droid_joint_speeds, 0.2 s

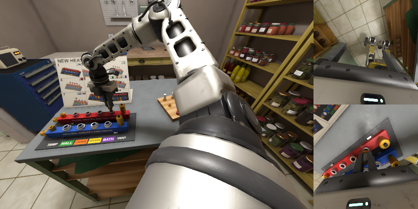R joints -49 137 30 90 -58 64 102, 479 -325 105, 0 0 -100, -98 -21 0, 13. L joints -6 128 38 115 137 -95 43, 305 264 318, 0 0 -100, 0 -100 0, 110. Torso joints 381. Base. Head -62 38. Camera 81 -76 426, 37 -69 -62, -88 -47 0

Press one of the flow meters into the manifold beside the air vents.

[-0.09, 0.01, -0.02, 0.00, -0.03, -0.10, 0.01, 0.93, 0.00, 0.00, 0.00, 0.00, 0.00, 0.00, 0.00, 0.00, 0.000, 0.000, 0.000, 0.00, 0.00, 0.00]
